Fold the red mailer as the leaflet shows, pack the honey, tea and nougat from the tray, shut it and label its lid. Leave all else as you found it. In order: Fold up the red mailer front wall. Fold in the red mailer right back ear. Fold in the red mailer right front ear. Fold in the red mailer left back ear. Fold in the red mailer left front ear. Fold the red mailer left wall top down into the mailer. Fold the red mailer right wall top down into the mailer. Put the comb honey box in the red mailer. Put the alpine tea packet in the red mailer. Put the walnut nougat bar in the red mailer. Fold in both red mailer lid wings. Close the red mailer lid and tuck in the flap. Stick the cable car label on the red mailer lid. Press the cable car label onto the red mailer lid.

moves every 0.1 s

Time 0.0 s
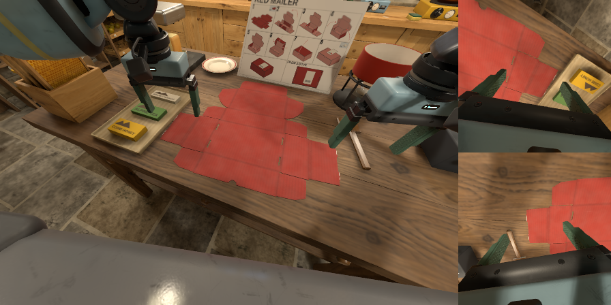C553 R566561300500600501401500512110e627519254 L463562328500600500401500512110e395520294 E507553

hold
B502502497
B508509489
B517517480
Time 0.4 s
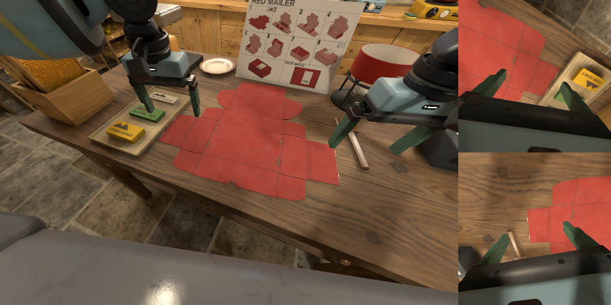C553 R566561301499600501401499512110e627519255 L463562328500600500401500512110e395520293 E507553

B524524472
B528528466
B529529464
B527527467
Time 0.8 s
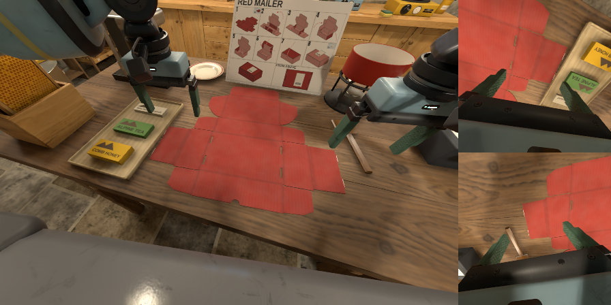C553 R566561300500600501401500512110e628519254 L463562328500600500401500512110e396520291 E507553

B523522472
B516516480
B508508490
hold
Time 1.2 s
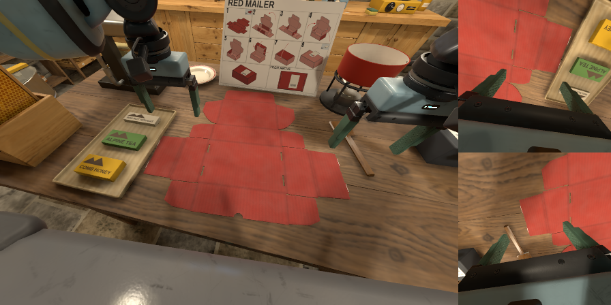C553 R566561300500600501401500512110e628519253 L463562328500600500401500512110e396520294 E507554

hold
hold
hold
hold
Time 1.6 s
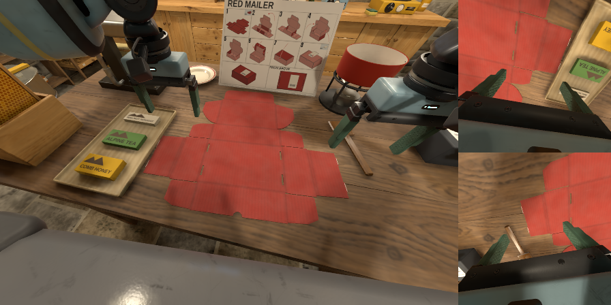C553 R566561300500600501401500512110e628519254 L463562328500600500401500512110e395520294 E507553

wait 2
E497497
E485485
E471471
E468468
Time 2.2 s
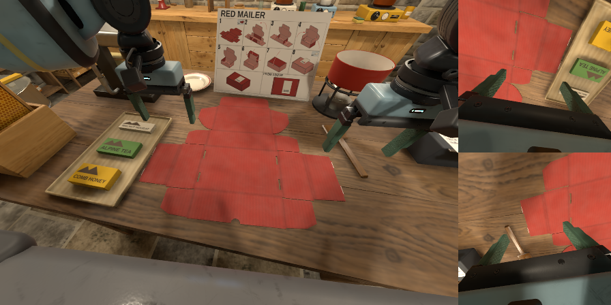C550 R562562303500600501400500507110e626520259 L458563326500600500400500507110e392521288 E505551

hold
hold
hold
hold
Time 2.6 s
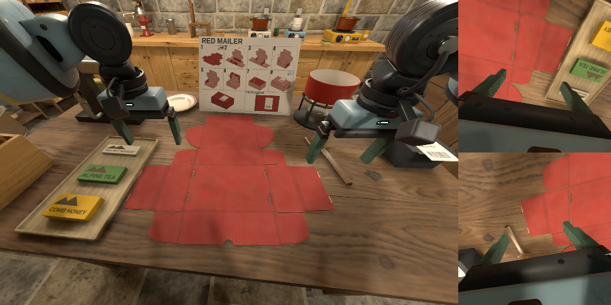C546 R557563307500600501400500499110e624521268 L451565321500600500400500499110e388522279 E500546

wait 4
L501500501501500500500
L503500503502501499500
L505501505503503499500
L507501507505504498500
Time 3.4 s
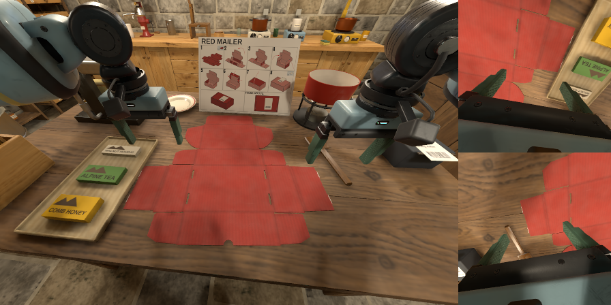C546 R557563307500600501400500499110e624521268 L452565322501600503400501501110e389523279 E500546

L510500509507505498500
L512500511509507497500e501498500
L515500512511508496500e502496500
L518498514512509496500e501497500
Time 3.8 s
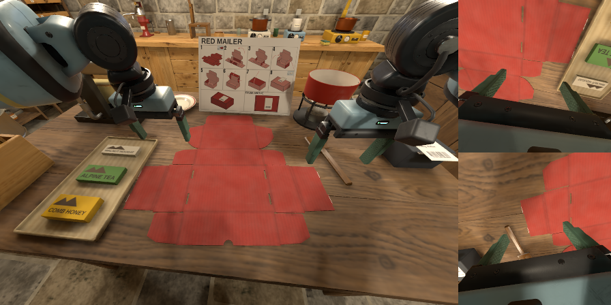C546 R557563306500600501400500499110e624521268 L457565327506599515401504511110e389522279 E500546

L521496515514512496500e502498501
L523495516515513496500e502498501
L526493515517515495500e501498500
L530489514518517495500e503497501
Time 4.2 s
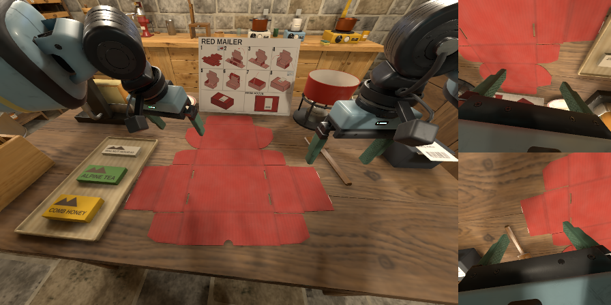C546 R557564307500600501400500499110e624521268 L467563334517592535405505532110e390521280 E500546

L534487512520518495500e504498502
L537484510521520495500e504498502
L539481506522523495500e503497501
L542477501524525495500e502499501
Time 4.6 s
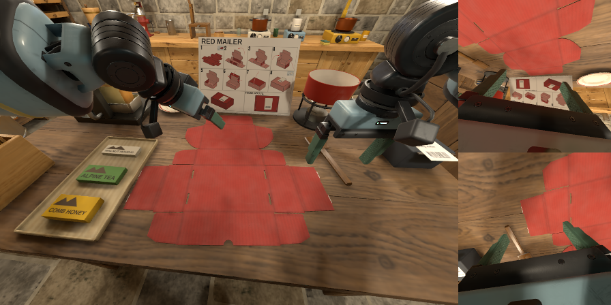C546 R557563307500600501400500499110e624521268 L481557338533579552417498556110e392520281 E500546

L545475493526526495500e505498502
L547474485526528496500e505497502
L548473477527530496500e504498502
L547474468528531496500e504498502
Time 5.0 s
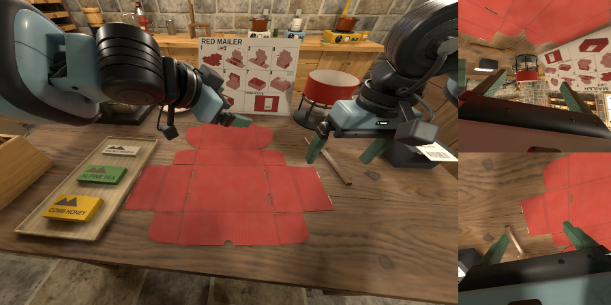C546 R557563307500600501400500499110e624521268 L503545333564551558449471581110e394518282 E500546

L545473459529532495500e503496501
L541474450529534495500e503497501
L535477444530534495500e503501502
L528478442532534494500e504504503
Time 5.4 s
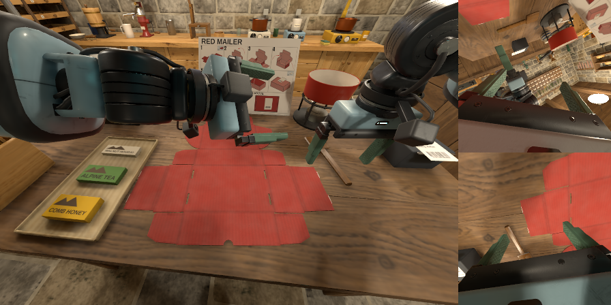C546 R557563307500600501400500499110e624521268 L522533313590525536487436576110e396517282 E500546

L520481444533533493500e502505503
L512485449533530492500
L504491454532528493500
L498497460532526494500e500511503
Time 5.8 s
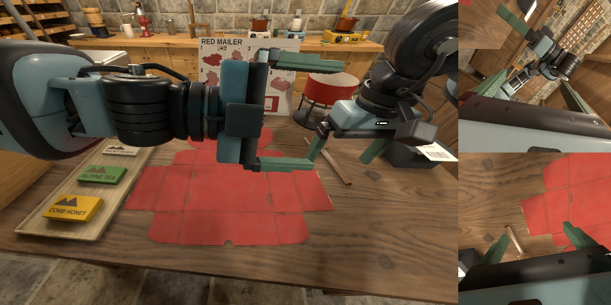C546 R557564307500600501400500499110e624521268 L528527290600507499507407536110e397519284 E500546

L494503464531524494500e499512503
L491511467531523495500e498512503
L488517470531522497500e500512503
L485524474530522499500e499513503
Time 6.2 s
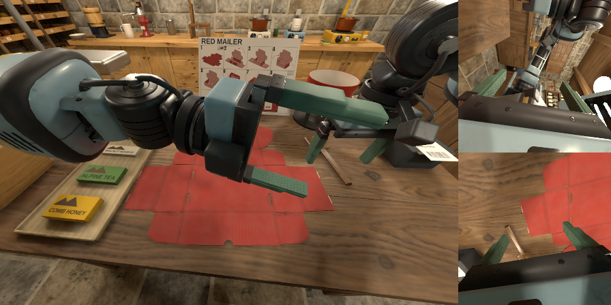C546 R557563307500600501400500499110e624521268 L525531275594510468506401486110e397524285 E500546

L482529478529522500500e500513503
L480534483529521501500e501510502
L479537488528520503500e499509502
L478539493527519505500e500508502
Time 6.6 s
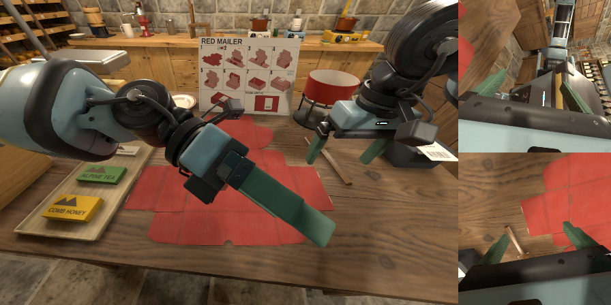C546 R557563306500600501400500499110e624521268 L517546267580531449497417445110e397529286 E500546

Re501501500 L477538498527518506500e501506502
L476537501525518509500e502506502
L475534504524517511500e504501502
L475531507523516513500e506497502
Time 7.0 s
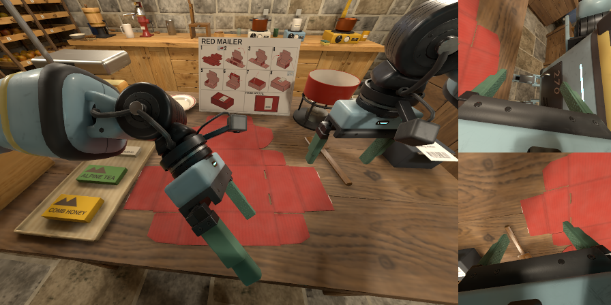C546 R557563306500600501400500499110e624522268 L506562267560561447488442419110e397532286 E500546

L476523510522514515500e507492504
L477517512521511516500e510491504
L479511514520509516500e509489503
L481506516519507515500e510489503
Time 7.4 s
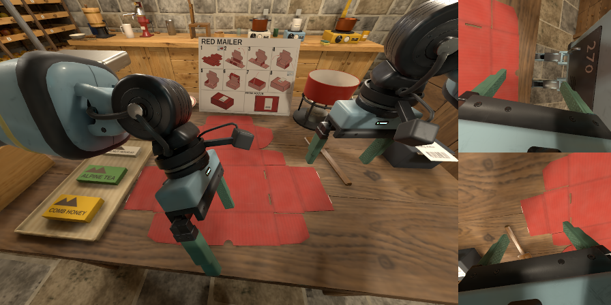C546 R557563307500600501400500499110e624522268 L496570272534586463482467407110e401528288 E500546

L483503517517505514500e508488502
L485499517516503512500e509487501
L486498516515502511500e508490501
L488496515514501510500e509491501
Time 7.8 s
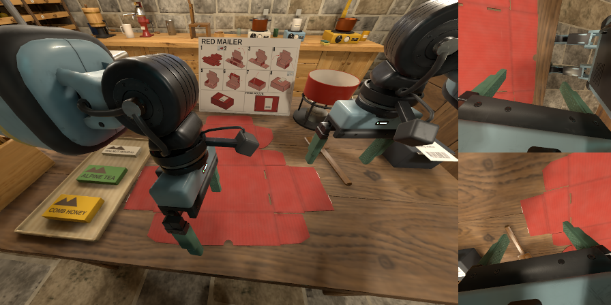C546 R557563307500600501400500499110e624522268 L489570279515598484482486403110e404524288 E500546

L490495514512501509500e507492501
L492495512510500507500e506492500
L494495510508500505500e505494500
L495495508507500504500e504495500
